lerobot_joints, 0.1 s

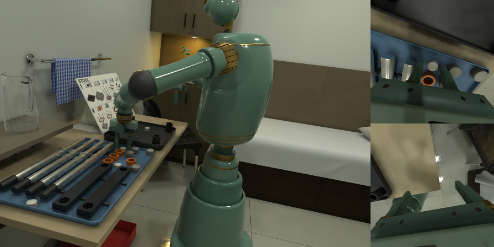R joints 7 45 1 131 159 164 137, 330 -347 899, 0 0 -100, 0 -100 0, 110. L joints 73 45 -98 101 -137 83 -48, 436 225 785, 0 0 -100, -100 -9 0, 42. Torso joints 328. Base. Camera 24 1171 1231, 15 -94 -29, -98 -19 11
{"right_j1.pos": 6.9, "right_j2.pos": 45.0, "right_j3.pos": 1.2, "right_j4.pos": 131.2, "right_j5.pos": 159.3, "right_j6.pos": 163.9, "right_j7.pos": 136.9, "right_grip.pos": 100, "left_j1.pos": 72.9, "left_j2.pos": 45.3, "left_j3.pos": -97.5, "left_j4.pos": 100.7, "left_j5.pos": -136.6, "left_j6.pos": 82.6, "left_j7.pos": -47.8, "left_grip.pos": 38, "t1.pos": 328.0, "forward.pos": 0.0, "left.pos": 0.0, "turn_left.pos": 0.0}

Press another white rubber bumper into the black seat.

{"right_j1.pos": 6.9, "right_j2.pos": 45.0, "right_j3.pos": 1.3, "right_j4.pos": 131.2, "right_j5.pos": 159.3, "right_j6.pos": 163.8, "right_j7.pos": 136.9, "right_grip.pos": 100, "left_j1.pos": 72.2, "left_j2.pos": 45.1, "left_j3.pos": -97.6, "left_j4.pos": 100.3, "left_j5.pos": -137.0, "left_j6.pos": 81.9, "left_j7.pos": -47.4, "left_grip.pos": 38, "t1.pos": 328.0, "forward.pos": 0.1, "left.pos": -0.1, "turn_left.pos": 0.0}
